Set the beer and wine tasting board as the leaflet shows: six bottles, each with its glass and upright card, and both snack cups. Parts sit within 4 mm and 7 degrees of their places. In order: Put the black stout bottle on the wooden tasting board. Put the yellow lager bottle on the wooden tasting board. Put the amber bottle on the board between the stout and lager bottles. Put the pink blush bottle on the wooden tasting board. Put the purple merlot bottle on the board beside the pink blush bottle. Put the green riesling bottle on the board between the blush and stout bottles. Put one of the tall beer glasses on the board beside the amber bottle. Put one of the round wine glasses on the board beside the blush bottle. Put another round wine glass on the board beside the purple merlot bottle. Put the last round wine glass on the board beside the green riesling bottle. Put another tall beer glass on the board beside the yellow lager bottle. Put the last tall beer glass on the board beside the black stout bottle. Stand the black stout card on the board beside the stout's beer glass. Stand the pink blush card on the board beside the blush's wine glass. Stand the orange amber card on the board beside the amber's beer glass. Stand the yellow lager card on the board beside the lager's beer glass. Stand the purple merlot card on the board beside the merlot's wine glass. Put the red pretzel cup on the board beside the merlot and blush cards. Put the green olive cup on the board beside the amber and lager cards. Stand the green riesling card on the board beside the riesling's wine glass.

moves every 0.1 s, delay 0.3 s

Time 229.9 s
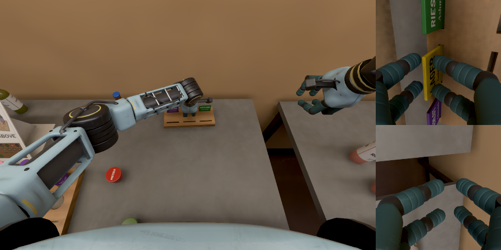C557 R582585325500592539501461592012t519499628i519527631m481527631r481500625e627548243 L500649369498592539505539408012t518501628i519473632m481473631r481500625e445579300 E500557

L498499498
hold
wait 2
Li500508499m500509499
Li500508501m500508501
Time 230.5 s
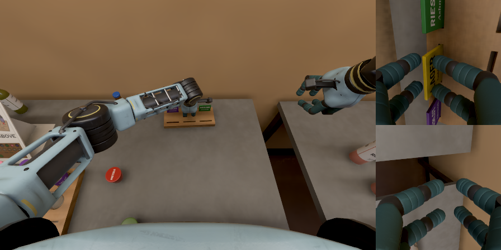C557 R582585325500592539501461592012t519499628i519527631m481527631r481500625e626548243 L500649369498592539505539408012t518501628i519473632m481473631r481500625e444579300 E500557

Li500508501m500508501
Li500508501m500508501
Li500510499m500510499
Li500510499m500510499
Lt501500500i500511498m500511498r500499500
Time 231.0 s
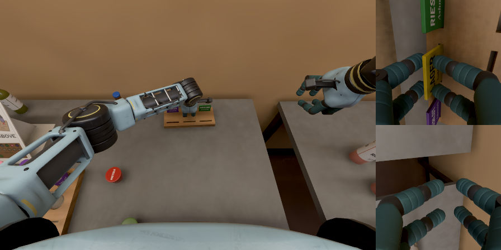C557 R582585325500592539501461592012t519499628i519527631m481527631r481500625e626548243 L500649369498592539505539408006t518501628i519479632m481479632r481500625e444579300 E500557

Li500511498m500511498r500498500
Lt502498499i500512497m500512497r500496499
Lt502496499r500494498
Lt501494498r500491497
